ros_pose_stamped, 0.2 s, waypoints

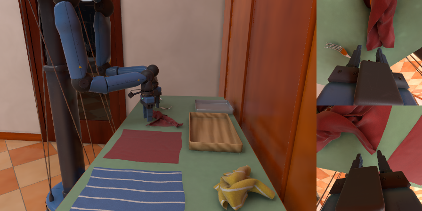R 372 -25 43, 0 0 -100, 51 -86 0, 46. L 367 187 43, 0 0 -100, -87 -49 0, 46. Base. Camera 597 -1183 468, -14 95 -29, 99 14 -1
right_pose: {position: {x: 0.3716, y: -0.0253, z: 0.0429}, orientation: {x: -0.965, y: -0.263, z: 0.000, w: 0.001}}
right_gripper: {position: 0.0458}
left_pose: {position: {x: 0.3674, y: 0.1868, z: 0.0429}, orientation: {x: -0.862, y: 0.506, z: -0.001, w: 0.001}}
left_gripper: {position: 0.0456}
base: {forward: 0.0000, left: 0.0000, turn_left: 0.000}

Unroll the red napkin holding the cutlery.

right_pose: {position: {x: 0.3756, y: -0.0312, z: 0.0124}, orientation: {x: -0.965, y: -0.263, z: 0.000, w: 0.001}}
left_pose: {position: {x: 0.3656, y: 0.1832, z: 0.0126}, orientation: {x: -0.847, y: 0.531, z: 0.000, w: 0.000}}
left_gripper: {position: 0.0416}
base: {forward: 0.0002, left: 0.0002, turn_left: 0.000}
